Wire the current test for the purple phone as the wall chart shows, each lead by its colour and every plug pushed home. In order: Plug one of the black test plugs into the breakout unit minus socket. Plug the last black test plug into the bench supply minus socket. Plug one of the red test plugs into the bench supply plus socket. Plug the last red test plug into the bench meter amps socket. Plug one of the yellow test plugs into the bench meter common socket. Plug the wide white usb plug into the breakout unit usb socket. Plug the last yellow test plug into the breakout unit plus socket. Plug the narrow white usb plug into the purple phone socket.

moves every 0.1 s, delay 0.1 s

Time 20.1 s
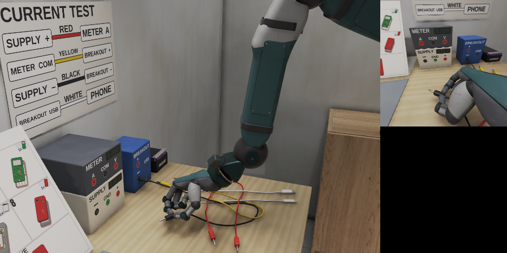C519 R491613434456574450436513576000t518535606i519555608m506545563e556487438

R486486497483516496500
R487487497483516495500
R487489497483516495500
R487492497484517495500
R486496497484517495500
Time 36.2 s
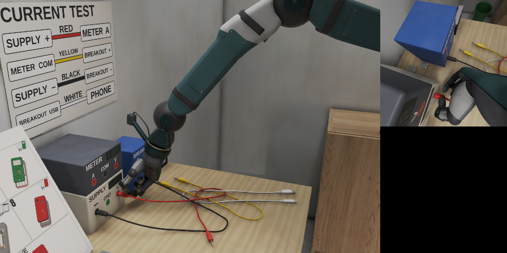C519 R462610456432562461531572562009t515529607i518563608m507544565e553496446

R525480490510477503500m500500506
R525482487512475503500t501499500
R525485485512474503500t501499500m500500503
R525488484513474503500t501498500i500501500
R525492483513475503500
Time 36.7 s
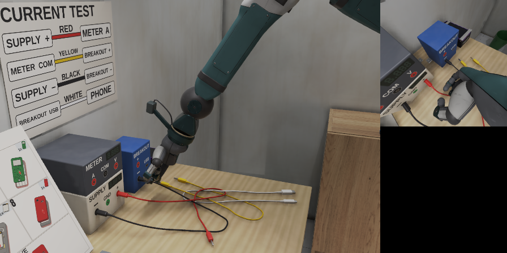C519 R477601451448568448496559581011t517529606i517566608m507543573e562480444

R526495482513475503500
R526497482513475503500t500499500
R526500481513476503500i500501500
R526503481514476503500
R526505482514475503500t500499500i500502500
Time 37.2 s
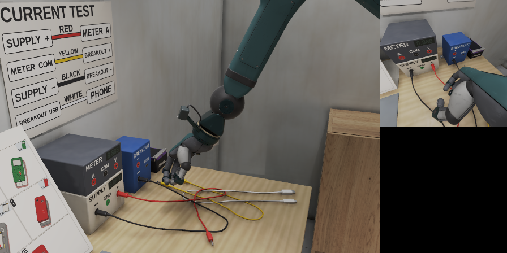C519 R492598441469579447454536581013t518527606i517567608m507543574e568472441

R524508482515476503500
R524511482515476503500t500498500
R523514482515476503500
R522516483515477504500t499499500
R519519485513480504500
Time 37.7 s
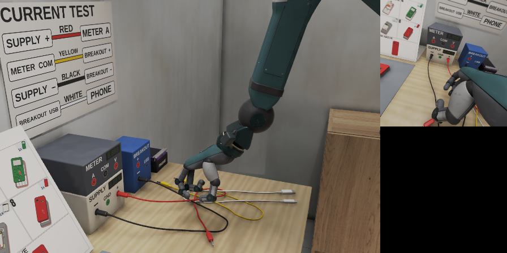C519 R506604433486591462419511557016t518525606i517569608m507543574e568471437

R516521487510484503500i500501499
R509520492506491501500
R504518496502497500500
R501510499
R500503500500500500500
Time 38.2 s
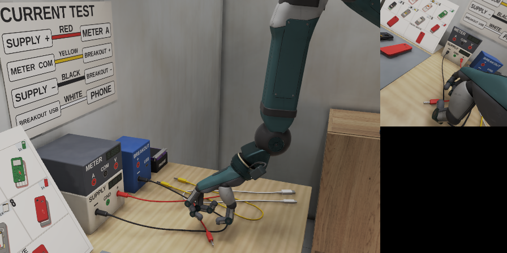C519 R513615428490596474407500537017t517525606i517570607m507543574e562478434

hold
hold
R500506500
R500513500
R499515500
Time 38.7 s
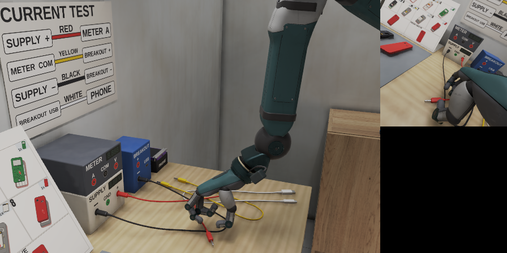C519 R513616428490596474407500537017t517525606i517570607m507543574e561480434

R500514500
R501510500
R500507500
hold
hold
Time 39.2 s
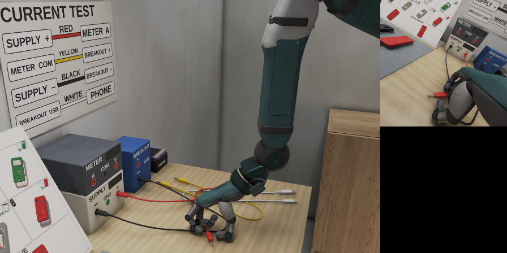C519 R513623428490596474407500537017t517525606i517570607m507543574e557486434

Rt501505500i500495500
hold
hold
Ri500495500
Rt500501500
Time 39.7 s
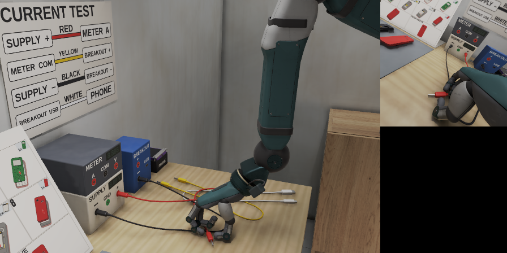C519 R513623428490596474407500537010t518529607i517565607m507543574e557486434

Rt500502500i501495500
Rt500503500i501495500
Rt500503500i501495500
Rt500504500i500495500
Rt500499500i499500500
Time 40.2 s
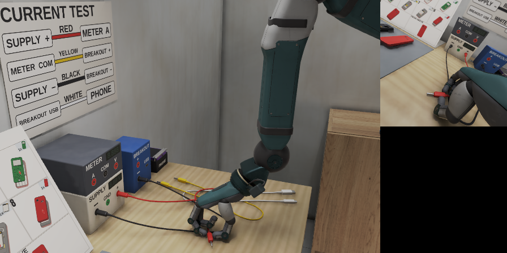C519 R513623428490596474407500537004t518532607i519558608m507543574e557486434

Rt500503498i500497498m500500499
Rt501506496i502494496m500500497
Rt501509495i502491495
Rm500500497
Rt500509496i501491495m500500497
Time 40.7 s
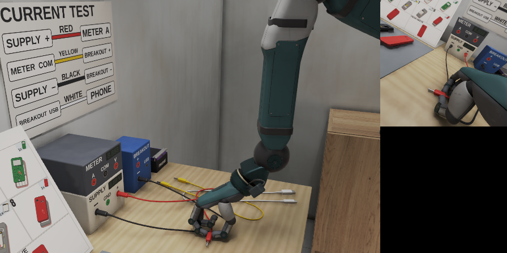C519 R513623428490596474407500537001t518534606i519556607m507543572e557486434

Rm500500497
Rm500500497
Rt501510495i502490495m500500497
hold
Rm500500497
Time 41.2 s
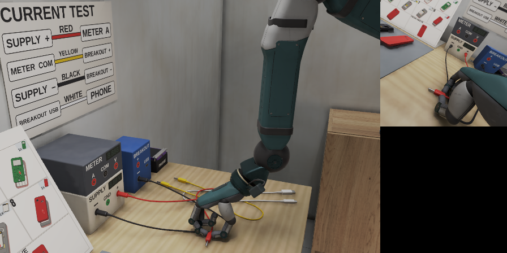C519 R513623428490596474407500537000t518534606i519556607m507543567e557486434

Rt501512494i502488494
Rt501516491i503484490m500501498
R500498500t501517490
R500490500t501518490i502483489m500501499
R498480501498502499500m500501499
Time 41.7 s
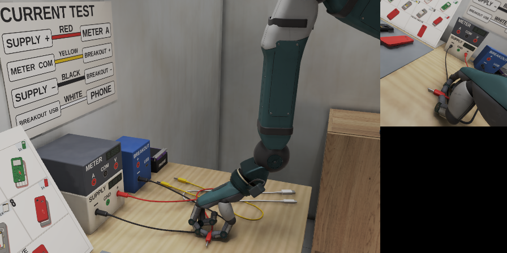C519 R513623428490596474407500537000t518534606i520556608m507544564e557486434

R494473501494508497500
R491470501489514496500
R488470502487518495500
R486472502486519493500
R486474502487520493500
